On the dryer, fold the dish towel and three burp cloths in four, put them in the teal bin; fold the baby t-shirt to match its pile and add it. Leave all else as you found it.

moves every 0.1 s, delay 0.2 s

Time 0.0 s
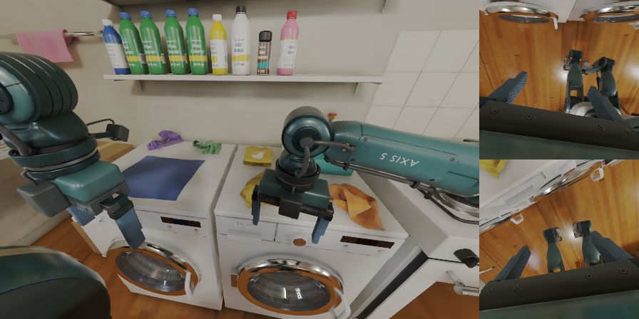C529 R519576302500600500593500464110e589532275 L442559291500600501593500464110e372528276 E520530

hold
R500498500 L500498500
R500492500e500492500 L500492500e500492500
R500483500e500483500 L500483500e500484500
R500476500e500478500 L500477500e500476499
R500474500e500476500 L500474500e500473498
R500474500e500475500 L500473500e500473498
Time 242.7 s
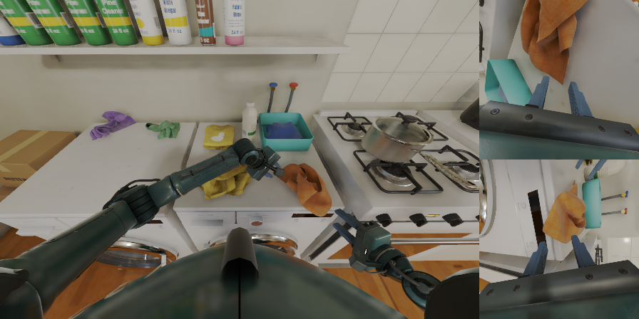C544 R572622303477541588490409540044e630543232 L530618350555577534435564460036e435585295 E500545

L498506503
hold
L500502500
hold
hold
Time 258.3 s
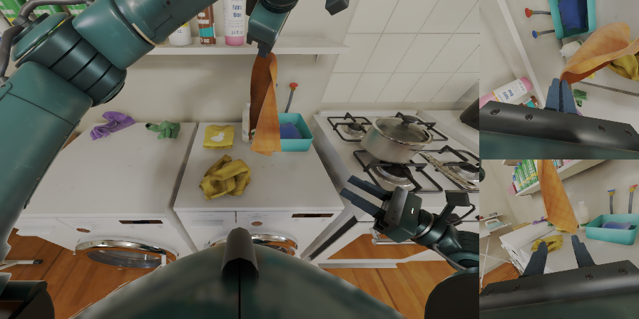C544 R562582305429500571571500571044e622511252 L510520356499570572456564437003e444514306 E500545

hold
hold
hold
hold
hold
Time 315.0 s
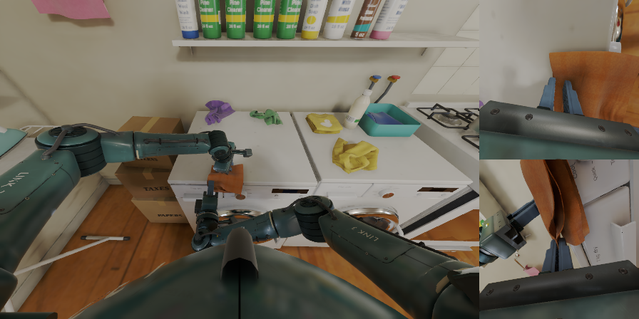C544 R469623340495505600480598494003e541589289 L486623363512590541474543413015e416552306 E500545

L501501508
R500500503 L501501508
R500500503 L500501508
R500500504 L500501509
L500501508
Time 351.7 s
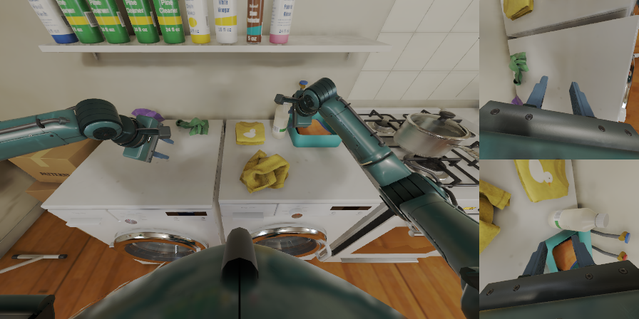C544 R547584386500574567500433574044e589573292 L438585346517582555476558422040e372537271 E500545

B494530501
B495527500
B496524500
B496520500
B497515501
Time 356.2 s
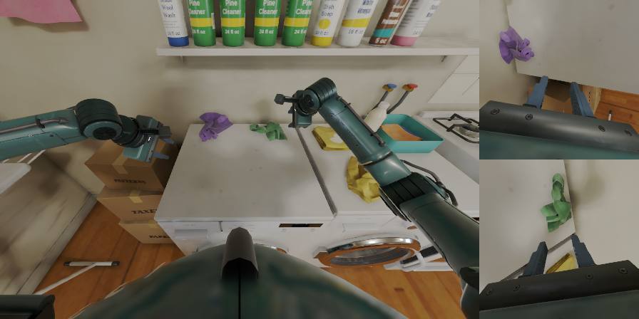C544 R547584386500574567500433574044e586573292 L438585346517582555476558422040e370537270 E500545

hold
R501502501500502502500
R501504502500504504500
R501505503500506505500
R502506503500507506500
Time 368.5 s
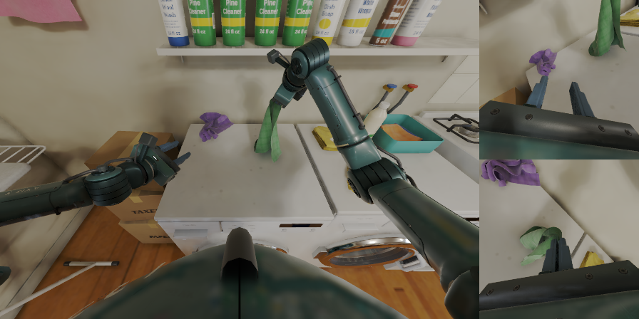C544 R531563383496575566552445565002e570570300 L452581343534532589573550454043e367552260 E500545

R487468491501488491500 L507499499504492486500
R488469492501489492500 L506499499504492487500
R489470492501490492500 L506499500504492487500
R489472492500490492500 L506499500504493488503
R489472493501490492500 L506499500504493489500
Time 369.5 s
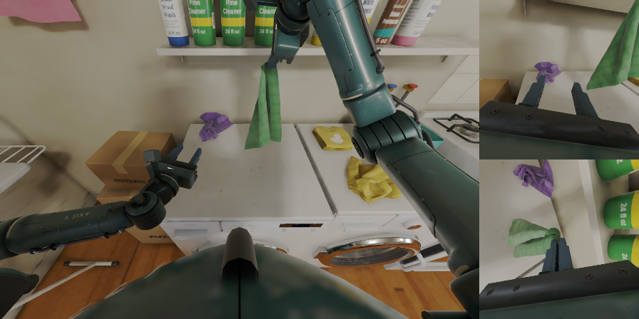C544 R519532374493575566506434575002e565546308 L458580342518506598597514482048e376571267 E500545

R494483496500494495500 L504500499502496492500
R494485496501495496500 L503499499502496494500
R495488496501496497500 L502500500501497495500
R497493498500497498500 L501500500
hold
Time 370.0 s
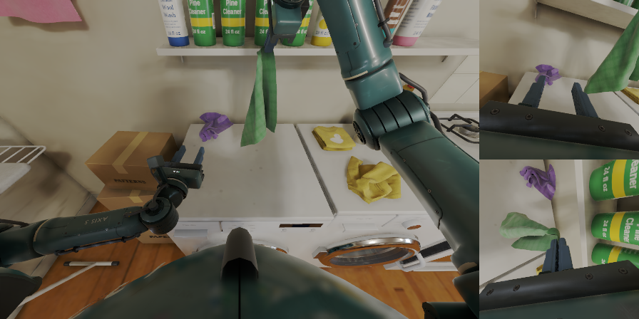C544 R515523372492575565493434575002e561538309 L460581342511501599599502489048e381577269 E500545

L500500500
hold
hold
B497499500
B486498500
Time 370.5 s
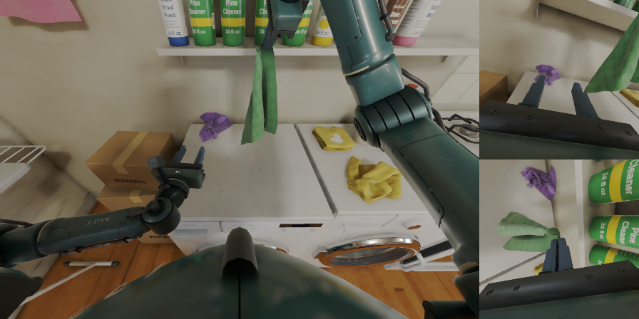C544 R514522372492575565490434575002e561536309 L460580342510500600600500490048e382578269 E500545

B470497500
B455496500
B447495501
B444495501
B449495500
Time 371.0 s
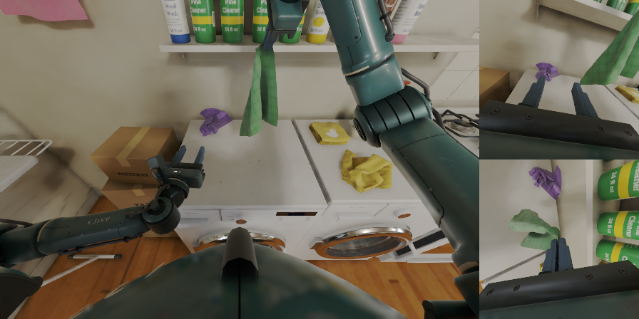C544 R515522372492576565490435575002e561536308 L460581342510501599599500490048e382578269 E500545

B459496500
B473498500
hold
hold
R500502503
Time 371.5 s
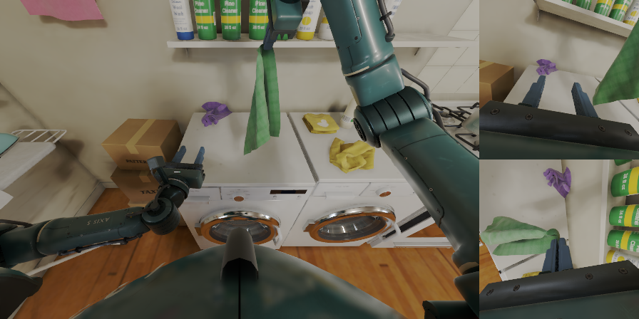C544 R515521372492575565490434575002e561536310 L460580342510500600600500490048e382578270 E500545

hold
hold
hold
hold
hold
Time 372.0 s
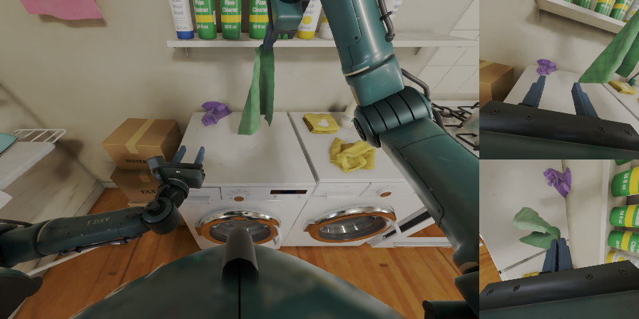C544 R515522372492575565490434575002e561536309 L460580342510500600600500490048e382578269 E500545

hold
hold
hold
hold
hold
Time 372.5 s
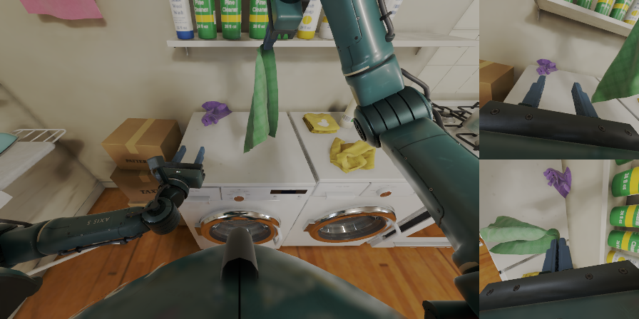C544 R515522372492575565490434575002e561536309 L460580342510500600600500490048e382578269 E500545

hold
hold
hold
hold
hold
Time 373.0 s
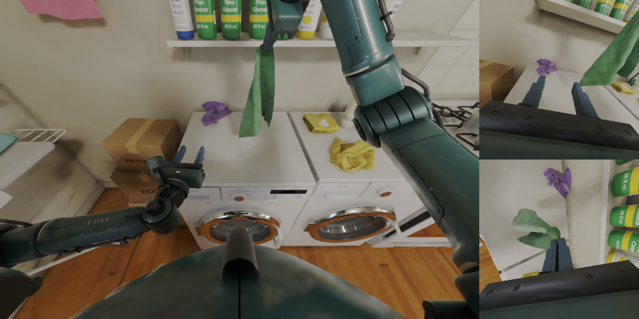C544 R515522372492575565490434575002e561536309 L460580342510500600600500490048e382578269 E500545

hold
hold
hold
hold
hold
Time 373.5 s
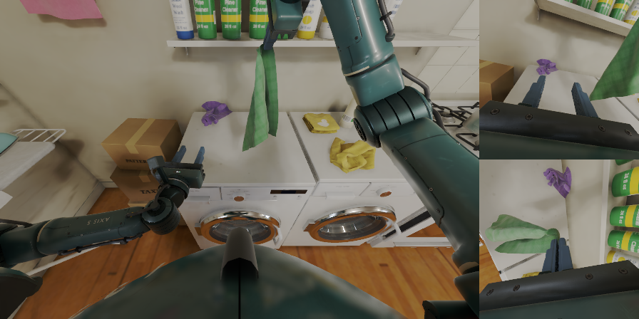C544 R515522372492575565490434575002e561536309 L460580342510500600600500490048e382578269 E500545

hold
hold
hold
hold
hold
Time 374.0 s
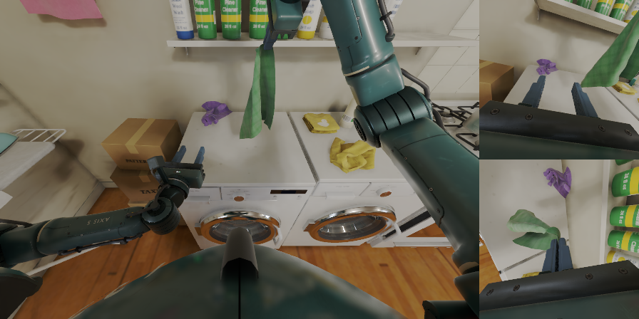C544 R515522372492575565490434575002e561536309 L460580342510500600600500490048e382578269 E500545

hold
hold
hold
hold
hold
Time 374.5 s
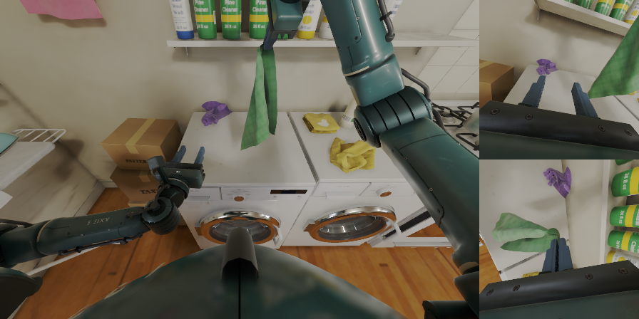C544 R515522372492575565490434575002e561536309 L460580342510500600600500490048e382578269 E500545

hold
hold
hold
hold
hold
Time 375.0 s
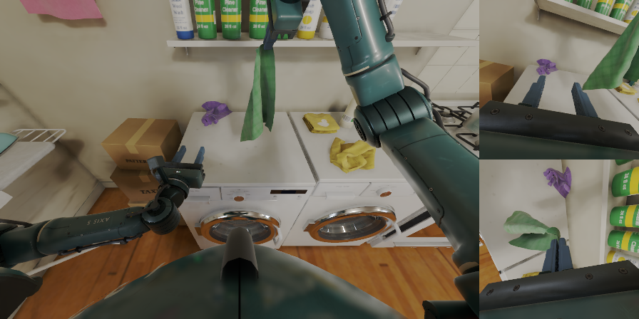C544 R515522372492575565490434575002e561536309 L460580342510500600600500490048e382578269 E500545

hold
hold
hold
hold
hold
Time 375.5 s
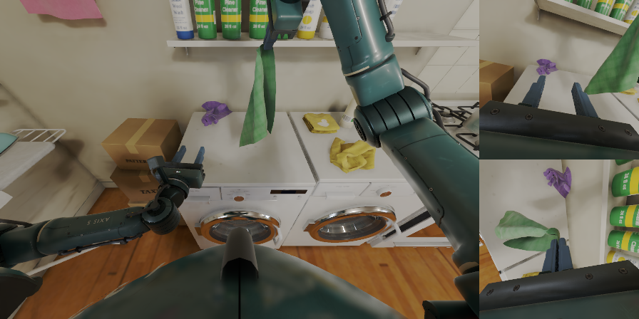C544 R515522372492575565490434575002e561536309 L460580342510500600600500490048e382578269 E500545

hold
hold
hold
hold
hold
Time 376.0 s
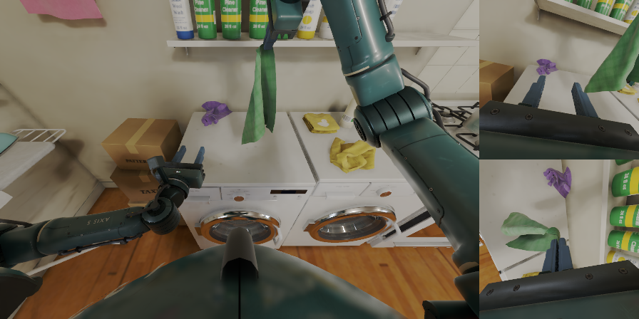C544 R515522372492575565490434575002e561536309 L460580342510500600600500490048e382578269 E500545

hold
hold
hold
hold
hold
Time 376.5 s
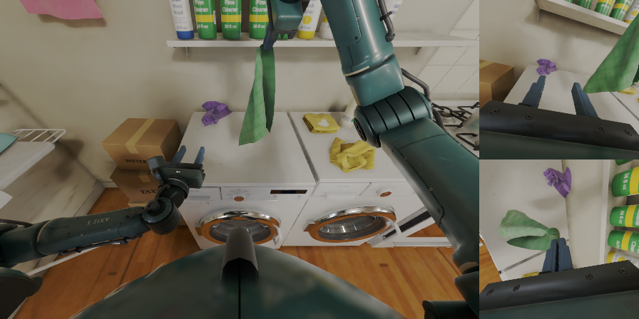C544 R515522372492575565490434575002e561536309 L460580342510500600600500490048e382578269 E500545

hold
hold
hold
hold
hold
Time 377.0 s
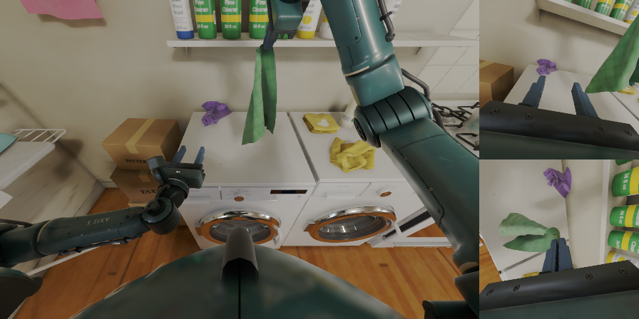C544 R515522372492575565490434575002e561536309 L460580342510500600600500490048e382578269 E500545

hold
hold
hold
hold
hold
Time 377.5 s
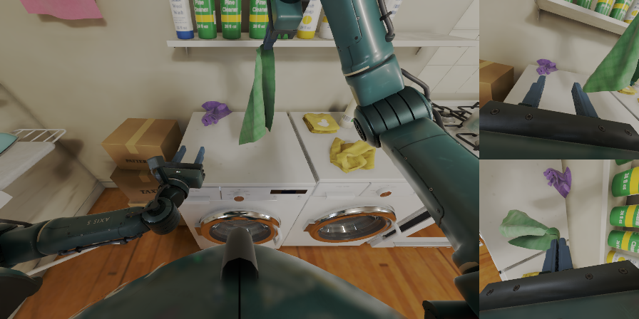C544 R515522372492575565490434575002e561536309 L460580342510500600600500490048e382578269 E500545

hold
hold
hold
hold
hold
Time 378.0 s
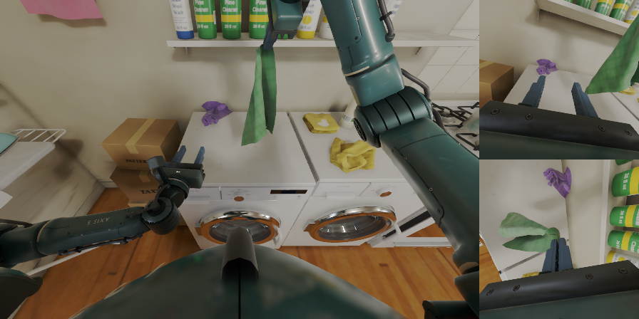C544 R515522372492575565490434575002e561536309 L460580342510500600600500490048e382578269 E500545

hold
hold
hold
hold
hold
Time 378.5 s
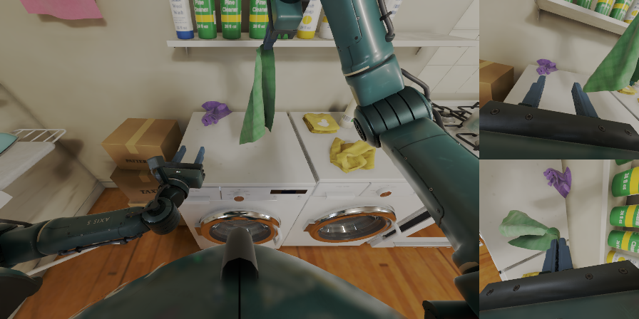C544 R515522372492575565490434575002e561536309 L460580342510500600600500490048e382578269 E500545

hold
hold
hold
hold
hold
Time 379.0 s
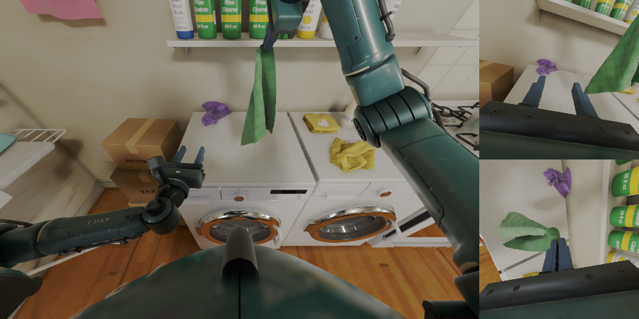C544 R515522372492575565490434575002e561536309 L460580342510500600600500490048e382578269 E500545

hold
hold
hold
hold
hold
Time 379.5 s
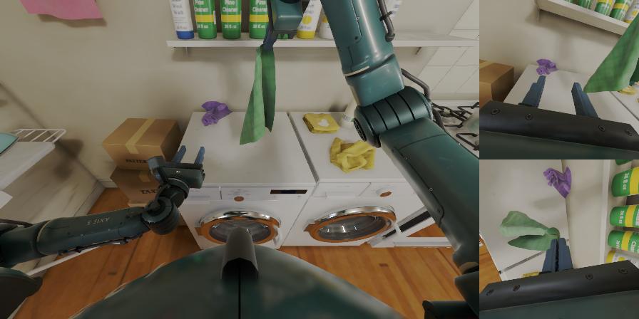C544 R515522372492575565490434575002e561536309 L460580342510500600600500490048e382578269 E500545

hold
hold
hold
hold
hold
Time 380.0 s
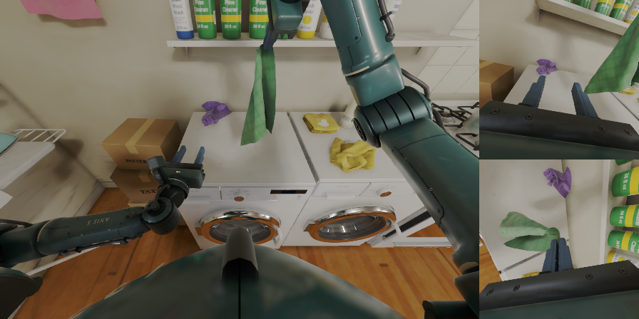C544 R515522372492575565490434575002e561536309 L460580342510500600600500490048e382578269 E500545

hold
hold
hold
hold
hold
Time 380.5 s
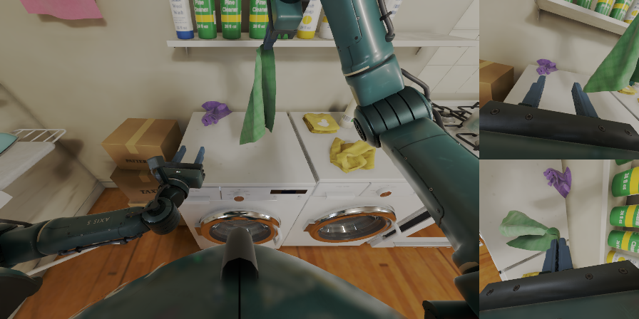C544 R515522372492575565490434575002e561536309 L460580342510500600600500490048e382578269 E500545

hold
hold
hold
hold
hold
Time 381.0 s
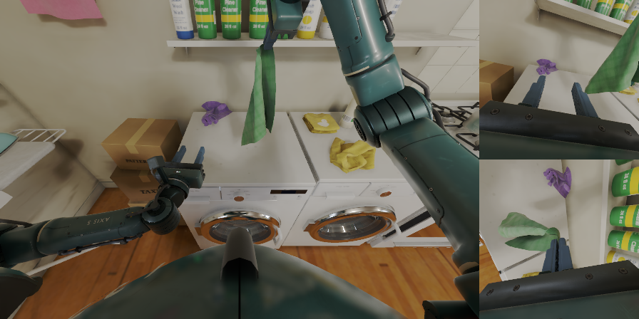C544 R515522372492575565490434575002e561536309 L460580342510500600600500490048e382578269 E500545

hold
hold
hold
hold
hold
